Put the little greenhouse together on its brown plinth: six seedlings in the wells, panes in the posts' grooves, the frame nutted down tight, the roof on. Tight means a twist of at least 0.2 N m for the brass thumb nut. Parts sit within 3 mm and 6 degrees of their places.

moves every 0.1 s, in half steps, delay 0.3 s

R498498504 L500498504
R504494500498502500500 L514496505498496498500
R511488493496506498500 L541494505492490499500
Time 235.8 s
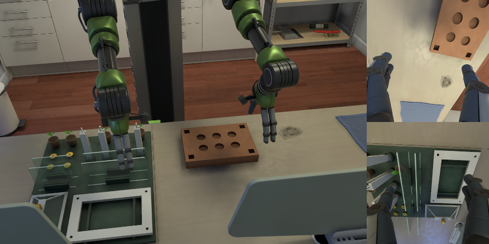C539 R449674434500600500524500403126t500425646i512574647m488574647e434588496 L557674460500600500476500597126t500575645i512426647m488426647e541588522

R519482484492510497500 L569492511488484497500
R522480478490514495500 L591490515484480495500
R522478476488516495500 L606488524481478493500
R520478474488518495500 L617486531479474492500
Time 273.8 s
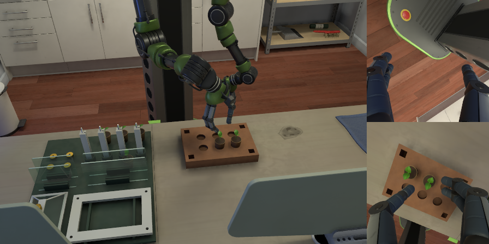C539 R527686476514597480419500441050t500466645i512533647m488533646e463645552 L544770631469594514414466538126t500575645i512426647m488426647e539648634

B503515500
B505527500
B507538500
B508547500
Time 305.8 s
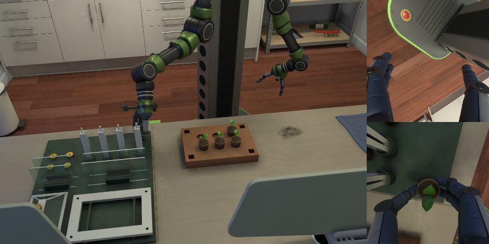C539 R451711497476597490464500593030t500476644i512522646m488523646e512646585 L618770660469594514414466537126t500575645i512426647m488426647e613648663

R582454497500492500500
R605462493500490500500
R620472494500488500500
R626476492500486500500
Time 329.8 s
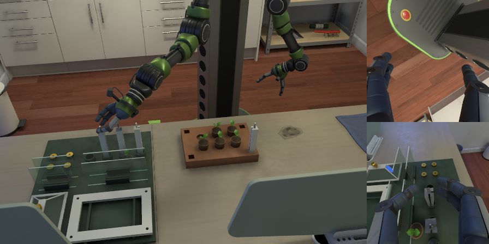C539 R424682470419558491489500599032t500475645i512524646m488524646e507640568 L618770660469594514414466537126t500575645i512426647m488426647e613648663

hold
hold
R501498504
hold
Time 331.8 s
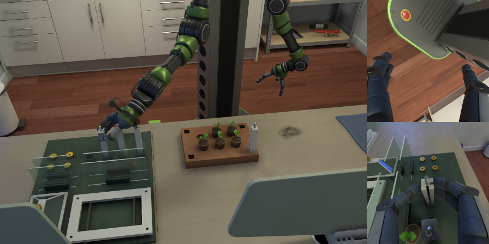C539 R424689470419558491489500599023t500479644i512520646m488520646e507639567 L618770660469594514414466537126t500575645i512426647m488426647e613648663

Rt500505498i500496498m500496498
Rt500512495i500492496m500492496
Rt500516493i500489495m500489495
hold
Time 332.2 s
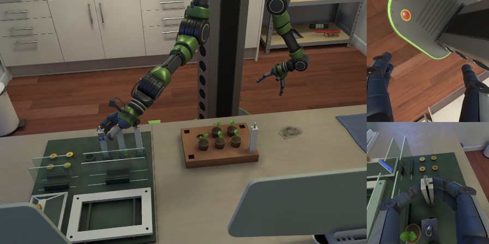C539 R424689470419558491489500599018t500482645i512516647m488516647e507639567 L618770660469594514414466537126t500575645i512426647m488426647e613648663

Ri500489496m500489496
hold
hold
R500482502
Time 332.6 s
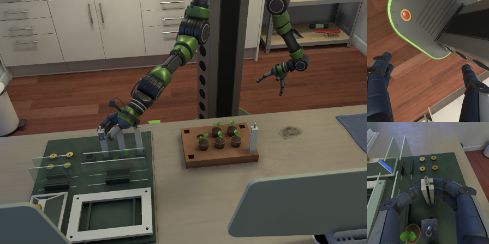C539 R424689470419558491489500599015t500484644i512516646m488516646e507639567 L618770660469594514414466537126t500575645i512426647m488426647e613648663

R500466502
R501444504
R501428504
R501410504
R501400504
R501394504
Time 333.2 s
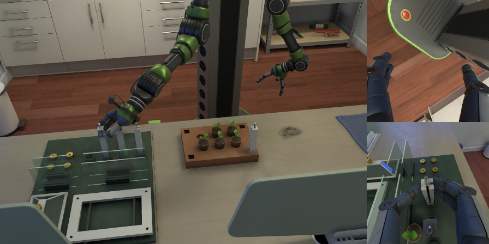C539 R424684470419558491489500599015t500484644i512516646m488516646e507640568 L618770660469594514414466537126t500575645i512426647m488426647e613648663

R500396502
R500404502
R500420502
R501446504
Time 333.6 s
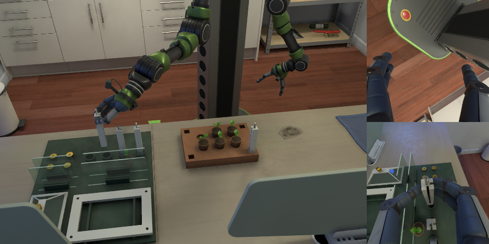C539 R424667470419558491489500599015t500484644i512516646m488516646e507640569 L618770660469594514414466537126t500575645i512426647m488426647e613648663

hold
R500488502500500502500
R500496502
hold
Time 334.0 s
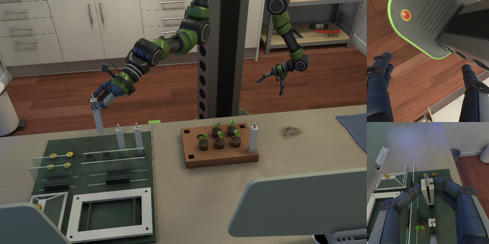C539 R424655470419558491489500599015t500484644i512516646m488516646e507639567 L618770660469594514414466537126t500575645i512426647m488426647e613648663

hold
B500498500
B499493500
B498487500
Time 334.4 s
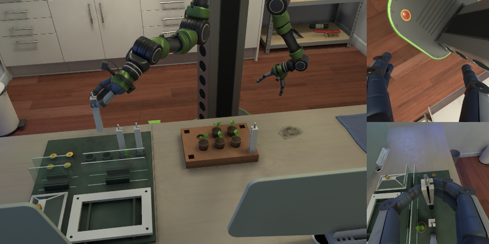C539 R424655470419557491489500599015t500484644i512516646m488516646e507639567 L618770660469594514414466537126t500575645i512426647m488426647e613648663

B497480500
B497473500
B496466500
B495460500
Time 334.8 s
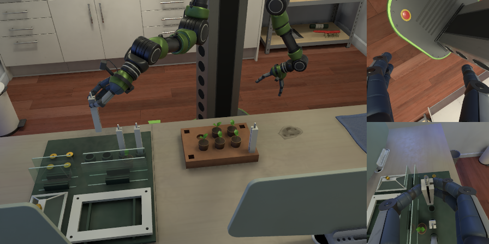C539 R421654468418557491489500599015t500484644i512516646m488516646e502639565 L615770659468594513414466538126t500575645i512426647m488426647e608648661

B494455500
B494450500
B493446500
B492442500
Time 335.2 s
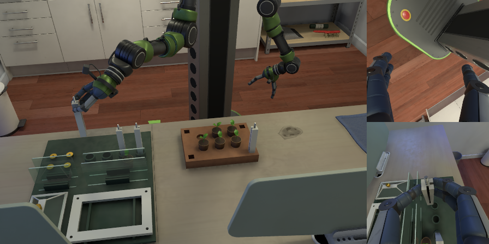C539 R406654462419557491489500599015t500484644i512516646m488516646e486639558 L600770652469594514414466537126t500575645i512426647m488426647e592648654

B492440500
B492437500
B492436500
B492435500
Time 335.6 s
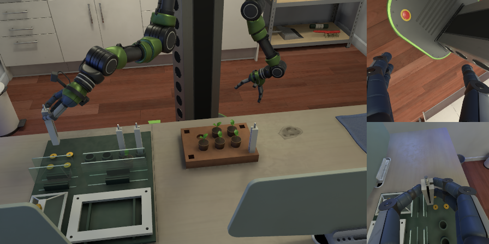C539 R384654452419557491489500599015t500484644i512516646m488516646e464639548 L578770642469594514414466537126t500575645i512426647m488426647e569648643

B492436500
B492436500
B492438500
B492441500
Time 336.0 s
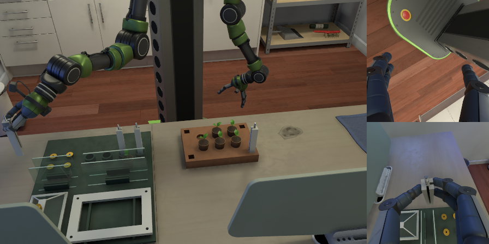C539 R358655440419557491489500599015t500484644i512516646m488516646e438639536 L552770630469594514414466537126t500575645i512426647m488426647e544648632

B493444500
B494448500
B494453500
B494458500
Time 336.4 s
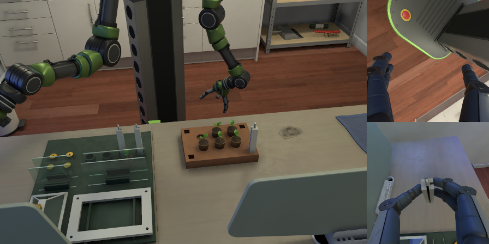C539 R333655429419558491489500599015t500484644i512516646m488516646e414640525 L527770619469594514414466537126t500575645i512426647m488426647e520648621

B495463500
Rt500513495i500488496 B496470500
B497476500
B498483500
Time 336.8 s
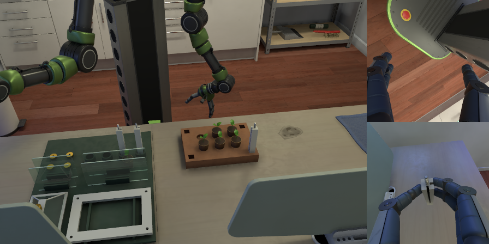C539 R315655420419558491489500599015t500484644i512516646m488516646e397640517 L509770611469594514414466537126t500575645i512426647m488426647e503648613

B499490500
hold
hold
hold
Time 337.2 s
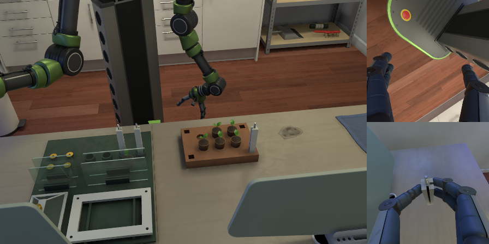C539 R306655416419558491489500599015t500484644i512516646m488516646e389640514 L500770607469594514414466537126t500575645i512426647m488426647e495648609

hold
hold
hold
hold
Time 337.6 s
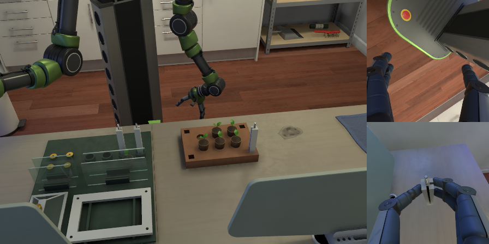C539 R307654416419557491489500599015t500484644i512516646m488516646e389639514 L501770607469594513414466537126t500575645i512426647m488426647e495648609

hold
hold
R522498505500494500500
R545498508500488500500
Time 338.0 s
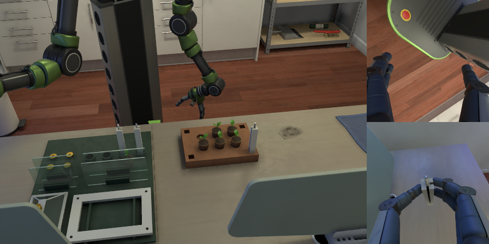C539 R306655416419557491489500599015t500484644i512516646m488516646e389639514 L500770606469594514414466537126t500575645i512426647m488426647e495648609

R577500512500480500500
R598498515500474500500
R618500519500466500500
R630500520500462500500
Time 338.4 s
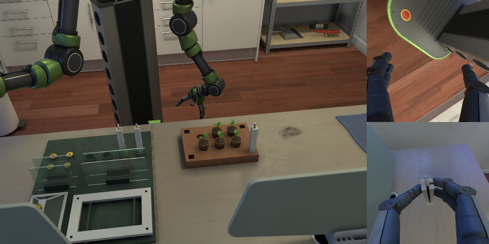C539 R311655416419557488485500599015t500484644i512516646m488516646e392641517 L500770606469594514414466537126t500575645i512426647m488426647e495648609

R639500520500458500500
R643500521500456500500
R647500520500452500500
R647500522500450500500
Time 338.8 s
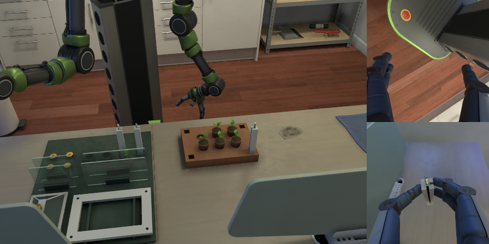C539 R331655419423557472466500594015t500484644i512515646m488516646e400646530 L500770607469594514414466537126t500575645i512426647m488426647e495648609

R647500522500448498500
R647500522500448498500
R645502523500448498500
R643502523500446500500
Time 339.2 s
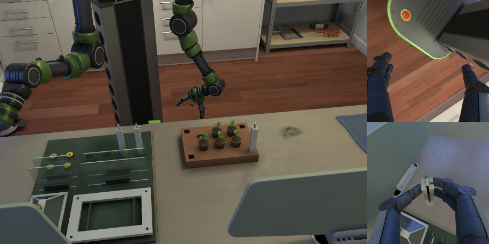C539 R356655421433557452441499581015t500484644i512515646m488516646e406648544 L500770607469594514414466537126t500575645i512426647m488426647e495648609

R640502526500446500500i500487495
R638500528500446500500
R635502531500446498500
R633502532500446498500
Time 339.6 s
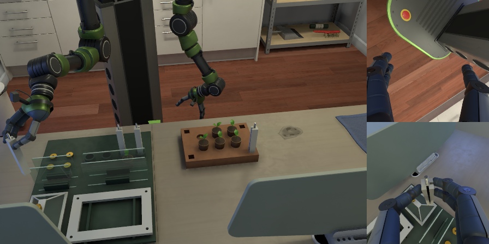C539 R381656425451557434419499559015t500484644i512515646m488516646e409648554 L500770607469594514414466537126t500575645i512426647m488426647e495648609

R631502532500446498500
R630502535500446498500
R628500537500446498500
R627502539502446500500
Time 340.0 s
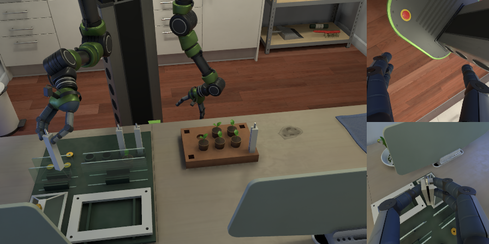C539 R405656429474557422405499532015t500484644i512515646m488516646e408647562 L500770607469594514414466537126t500575645i512426647m488426647e495648609

R627502541502446500500
R626502544502446500500
R624502546500446498500
R623502549500446498500
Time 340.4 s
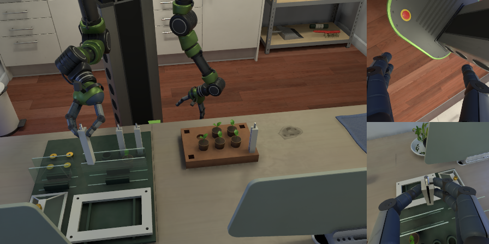C539 R428656435499557418400499501015t500484644i512515646m488516646e407647564 L500770607469594513414466537126t500575645i512426647m488426647e495648609

R623502551500446498500
R624502553502446500500
R623502557502444500500
R621502559502444500500
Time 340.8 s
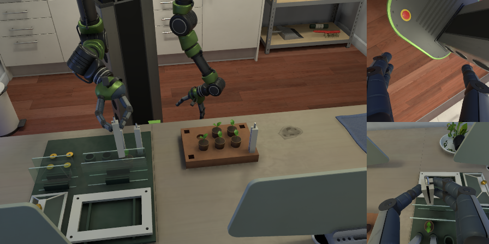C539 R450657443524557422404500470015t500484644i512515646m488516646e405647564 L500770607469594513414466537126t500575645i512426647m488426647e495648609

R620502564502446500500
R621502566500446500500
R622502569500446500500
R623502573501446498500
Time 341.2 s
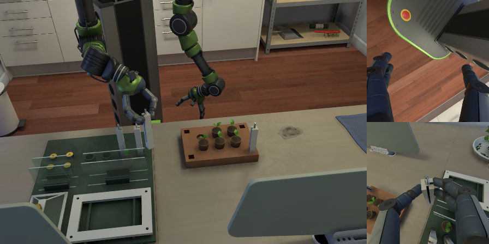C539 R471657453547558433418500442015t500484644i512515646m488516646e404647558 L500770607469594513414466537126t500575645i512426647m488426647e495648609

R621500576502446500500
R622502580502446500500
R624502579500446500500
R624502581502446500500
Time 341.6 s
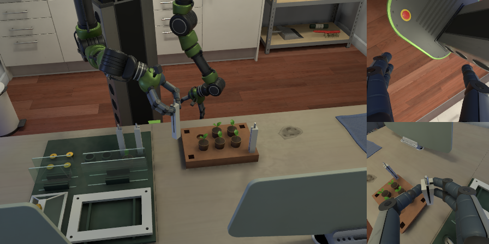C539 R492657466565558451440500420015t500484644i512515646m488516646e406648551 L500770607469594514414466537126t500575645i512426647m488426647e495648609

R624502581502448500500
R622504582502452500500
R622508580500454500500
R619516576500456500500
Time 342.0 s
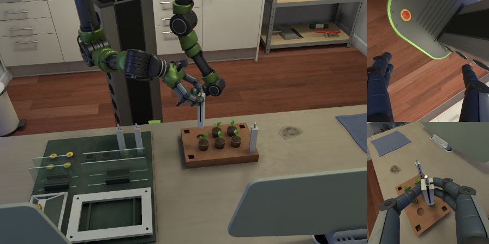C539 R514658479577558473467500405015t500484644i512515646m488516646e414648541 L500770607469594514414466537126t500575645i512426647m488426647e495648609

R612530574500458500500
R603546568500462500500
R583566556500470500500
R562580543500480500500
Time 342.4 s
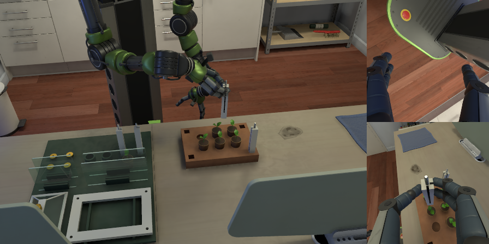C539 R535660493581558495493500400015t500484644i512515646m488516646e426645533 L500770607469594514414466538126t500575645i512426647m488426647e495648609

R535580527
R515570513
R503546503
R498522500
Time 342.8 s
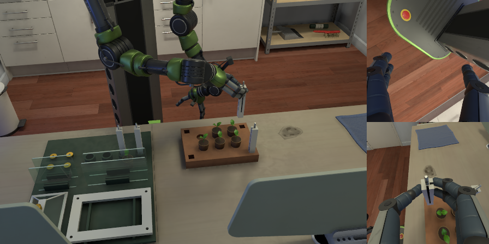C539 R549672503581558508510500401015t500484644i512515646m488516646e435642530 L501770607469594513414466538126t500575645i512426647m488426647e495648609

hold
hold
hold
hold
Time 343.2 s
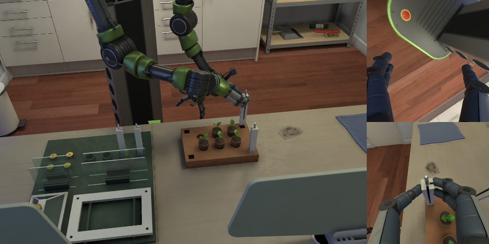C539 R550679504581558509511500401015t500484644i512515646m488516646e435642530 L500770607469594513414466537126t500575645i512426647m488426647e495648609

hold
hold
R498498499
Ri500486494m500490497
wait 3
R499504502500504500500
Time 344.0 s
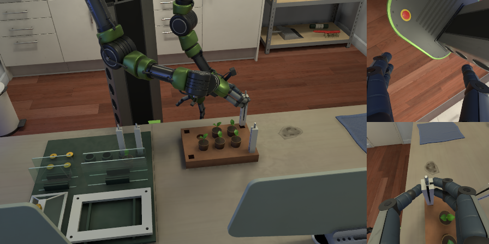C539 R550679503581558509511500401015t500484644i512515646m488516646e435642529 L501770607469594513414466537126t500575645i512426647m488426647e495648609

R501508504500508500500
R501512504500508498500
R499512502
R499514502
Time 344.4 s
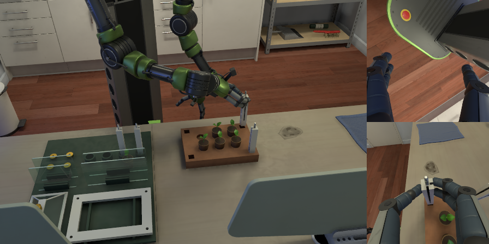C539 R550680503581558507509500400015t500484644i512515646m488516646e435642530 L501770607469594513414466537126t500575645i512426647m488426647e495648609

R499514502
R499512502
R497516503
R498498500
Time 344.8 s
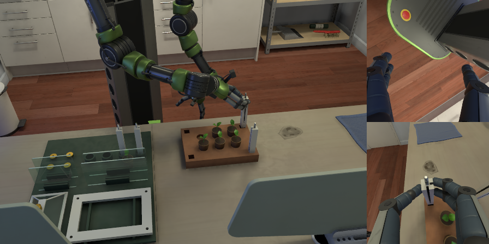C539 R551682503582557505507500400015t500484644i512515646m488516646e434642531 L500770607469594513414466537126t500575645i512426647m488426647e495648609

hold
hold
hold
hold
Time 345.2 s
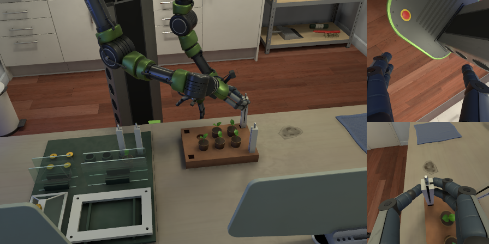C539 R550682503582557505507500400015t500484644i512515645m488516646e434642531 L500770607469594513414466537126t500575645i512426647m488426647e495648609

hold
R497490503
R497482503
R499482502498500500500
hold
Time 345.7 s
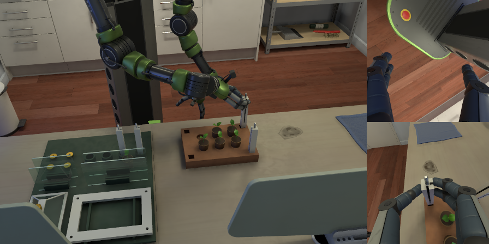C539 R550682503582557505507500400015t500484644i512515645m488516646e434642531 L500770607469594513414466537126t500575645i512426647m488426647e495648609

hold
R498496500
hold
hold
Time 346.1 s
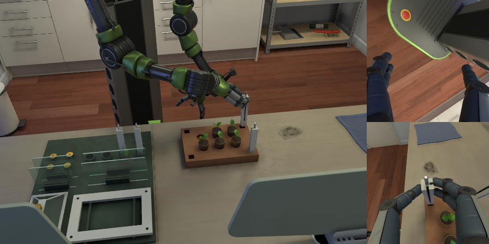C539 R550680504581558505507499400015t500484644i512515645m488516646e434643531 L501770607469594513414466537126t500575645i512426647m488426647e495648609

R498500500
R496506501500502502500
R496510501501502504500
R496512501501502504500
R498512500
R498512500
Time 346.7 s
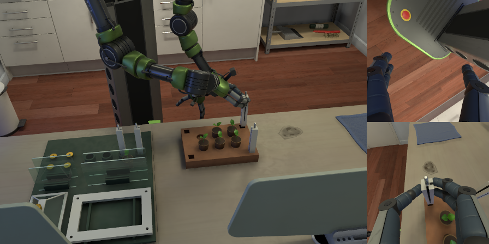C539 R550681503581559505506499400015t500484644i512515645m488516646e434643531 L500770607469594513414466537126t500575645i512426647m488426647e495648609

R498514500
R497514503
R497514503
R497512503
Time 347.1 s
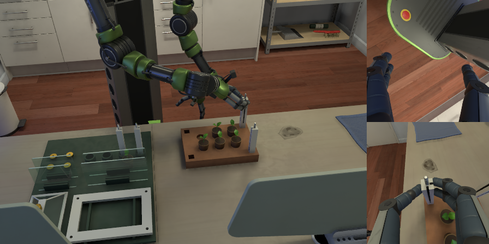C539 R550683503580559504506500400015t500484644i512515645m488516646e434642531 L501770607469594513414466537126t500575645i512426647m488426647e495648609

R498512500t500512496m500489496
R498512500
R498512500
R498514500
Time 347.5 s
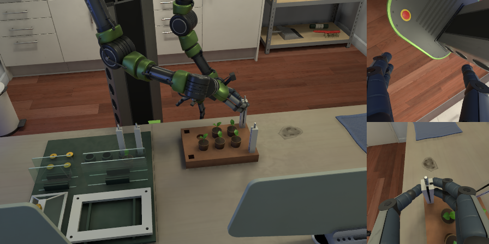C539 R550686504580559504506500400015t500484644i512515645m488516646e434642531 L501770607469594513414466537126t500575645i512426647m488426647e495648609

R498514500
R498512500
R498508500
hold
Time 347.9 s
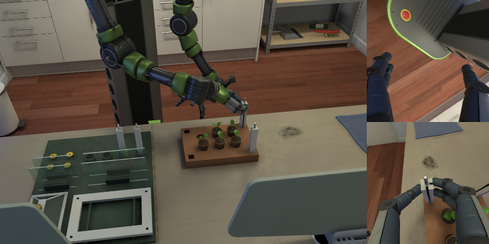C539 R550688503580559504506500400015t500483644i512515645m488515646e435642531 L501770607469594513414466537126t500575645i512426647m488426647e495648609

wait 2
Rt500507497i500493497m500494498
Rt500501500i500499500m500499500
Rt500499500i500501500m500501500
Rt500497500i500503500m500503500
Rt500496500i500504500m500504500
Rt500495500i500505500m500506500
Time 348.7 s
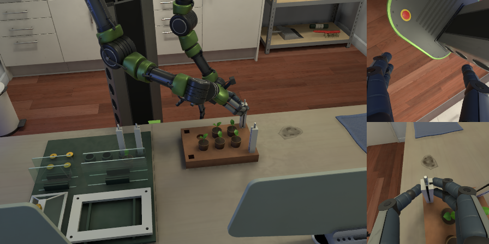C539 R550689503580559504506500400017t500482645i512516646m488516646e435642530 L500770607469594513414466537126t500575645i512426647m488426647e495648609

Ri500505501
Rt500497501i500504501m500504500
hold
Ri500502500
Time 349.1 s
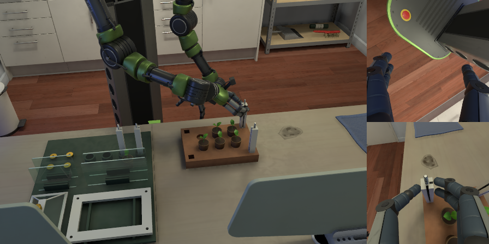C539 R550689503580559504506500400027t500477645i512521646m488522646e435642530 L501770607469594513414466537126t500575645i512426647m488426647e495648609

R499492502t500499500
R499476502i500501500
R499454502
R498432500
R498420500
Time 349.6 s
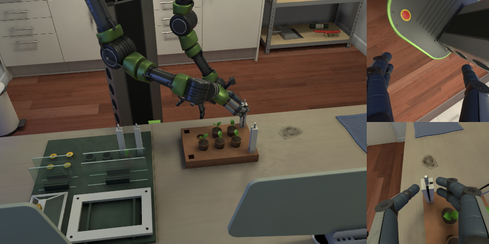C539 R550688504580559504506500400031t500475645i512524646m488524646e435642531 L500770607469594513414466537126t500575645i512426647m488426647e495648609

R498416500
R498430500
R500456500
hold
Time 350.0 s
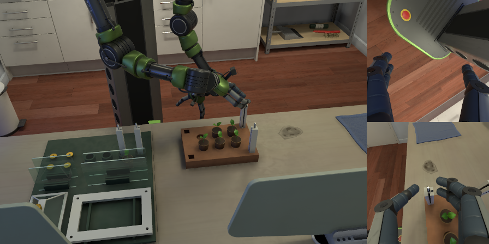C539 R550676504580559504506500400032t500475645i512524646m488524646e434643531 L500770607469594513414466537126t500575645i512426647m488426647e495648609

hold
hold
hold
B499498500
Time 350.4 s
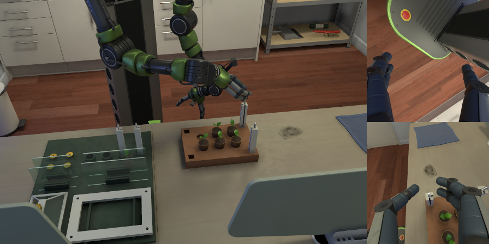C539 R550671503580559504506500400032t500475645i512524646m488524646e434643531 L501770607469594513414466537126t500575645i512426647m488426647e495648609

B496491500
B491480500
B485468500
B480459500
B477451500
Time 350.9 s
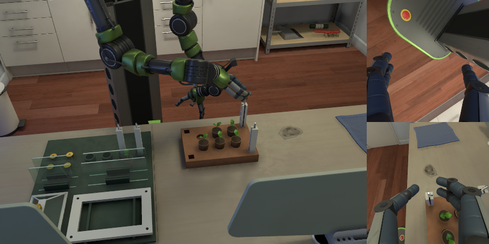C539 R548671503580560504506500400032t500475645i512524646m488524646e430643530 L498770606468594513414466538126t500575645i512426647m488426647e491648609

R494496501 B475446500
B473443500
B473442500
B474443500
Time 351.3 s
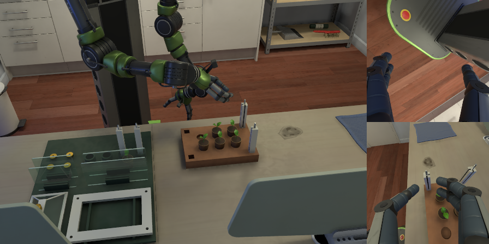C539 R526671501580559504506500400032t500475645i512524646m488524646e407643528 L477770604469594513414466538126t500575645i512426647m488426647e468648606

B475447499
B477453499
B481460500
B486469500
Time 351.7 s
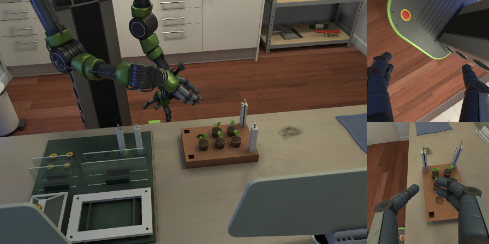C539 R499671497580559504506500400032t500475645i512524646m488524646e380643525 L450770601469594513414466537126t500575645i512426647m488426647e441648603

B491480500
hold
hold
hold
